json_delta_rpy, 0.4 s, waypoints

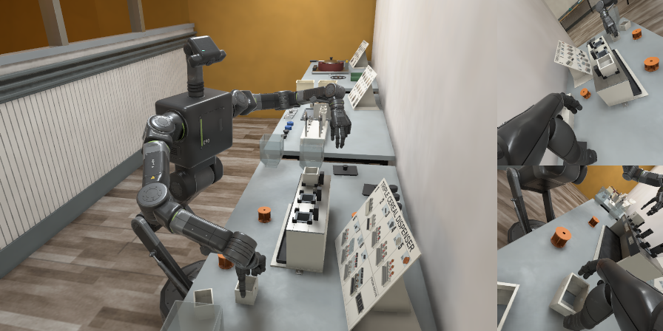R 486 -357 55, 0 0 -100, -37 93 0, 80, tips 15 -1 124, 23 94 125, 6 95 125, -10 41 66, -21 40 59. L 439 402 252, 0 -2 -100, -64 77 -1, 79, tips 15 0 124, 23 -94 126, 6 -94 126, -9 -40 67, -22 -39 60. Base. Camera 1033 -1081 831, -54 74 -40, 82 57 -4

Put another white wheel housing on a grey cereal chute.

{"right": {"position": {"x": 0.3, "y": -0.3, "z": -9.1}, "rotation": {"roll": -0.1, "pitch": -0.1, "yaw": 0.0}, "thumb": {"thumb_x": 0.1, "thumb_y": -0.6, "thumb_z": 0.0}, "index": {"index_x": 0.0, "index_y": 0.2, "index_z": 0.0}, "middle": {"middle_x": -0.1, "middle_y": -0.4, "middle_z": 0.0}, "ring": {"ring_x": 0.0, "ring_y": 0.1, "ring_z": -0.4}, "little": {"little_x": 0.3, "little_y": 0.0, "little_z": 0.0}}, "left": {"position": {"x": -0.1, "y": -0.1, "z": 0.2}, "thumb": {"thumb_x": -0.3, "thumb_y": 0.3, "thumb_z": 0.0}, "index": {"index_x": 0.0, "index_y": -0.2, "index_z": 0.0}, "middle": {"middle_x": 0.0, "middle_y": -0.2, "middle_z": 0.0}, "ring": {"ring_x": 0.0, "ring_y": 0.1, "ring_z": 0.0}, "little": {"little_x": 0.3, "little_y": -0.1, "little_z": -0.7}}}
